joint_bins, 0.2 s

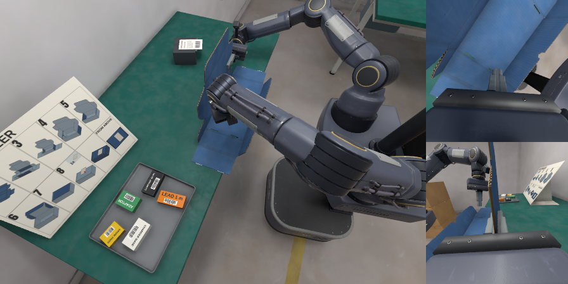R joints 46 65 43 61 31 80 -113, 596 -221 136, 14 99 0, 99 -14 0, 3. L joints 4 54 37 73 -30 72 -29, 531 22 93, -14 -28 -95, -89 -38 24, 0. Torso joints 445. Base. Camera 504 473 711, 11 -49 -87, -98 -20 -1

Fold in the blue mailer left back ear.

128 128 128 128 128 128 128 0 150 127 130 124 151 130 137 1 128 128 128 128
